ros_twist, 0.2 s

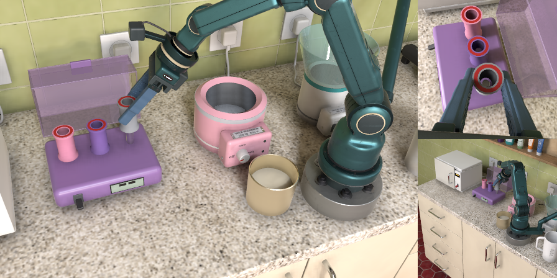R 408 104 129, 53 29 -80, 47 -88 0, 35. Camera 35 654 657, 26 -70 -67, -92 -40 6

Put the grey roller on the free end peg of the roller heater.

twist: {linear: {x: 0.000, y: 0.003, z: -0.084}, angular: {x: 0.00, y: 0.00, z: 0.00}}
gripper: {position: 0.020}
